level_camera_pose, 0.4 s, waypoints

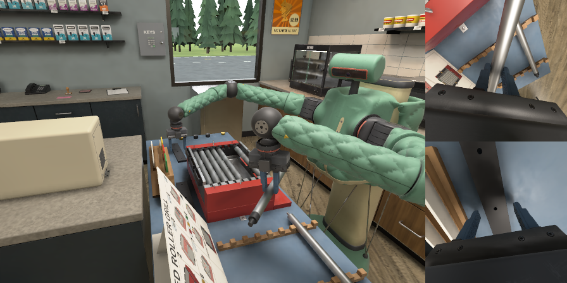R -206 580 1240, 0 100 -1, 94 0 34, 70. L 178 415 596, 13 99 -7, 85 -15 -50, 24. Base. Camera 613, 0 40 92, 100 0 0
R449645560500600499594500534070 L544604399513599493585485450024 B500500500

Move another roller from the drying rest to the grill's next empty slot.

R448645560 L541602416512597479549476416000
